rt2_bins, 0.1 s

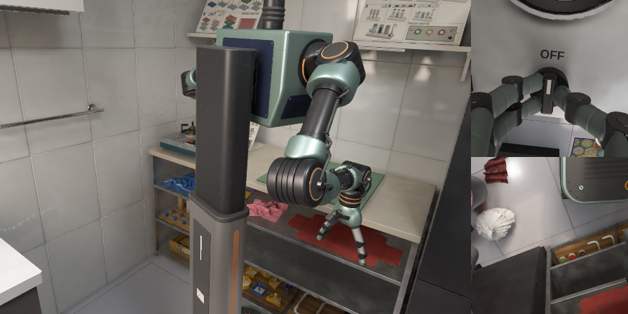R 151 -276 868, 1 0 -100, 0 100 0, 126, tips 0 -75 146, 12 74 147, -12 74 147. L 302 729 887, 0 5 -100, 38 -92 -5, 7, tips 0 11 145, 12 -13 147, -12 -14 146. Base. Camera -616 -761 1446, 56 76 -34, 81 -58 5

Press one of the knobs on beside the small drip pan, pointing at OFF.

0 128 128 128 128 128 128 0 128 128 128 128 128 128 128 128 128 128 128 128 128 128 128 236 128 129 128 128 127 128 128 127 128 128 128 128
